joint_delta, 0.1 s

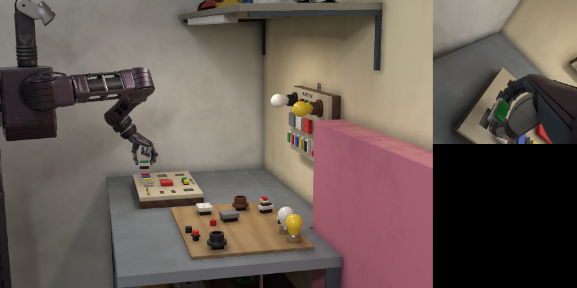R joints 95 -4 -119 101 56 -80 128, 448 102 90, 0 0 -100, 98 -21 0, 38, tips 13 14 104, 19 64 105, 5 64 105, -8 36 47, -18 35 43. Torso joints 715. Base. Camera -164 -2043 564, 38 91 -18, 92 -39 -2

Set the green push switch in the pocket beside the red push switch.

R500502499502499501500485t500511499i499494499m500495498r500499501l500500500 B500500500
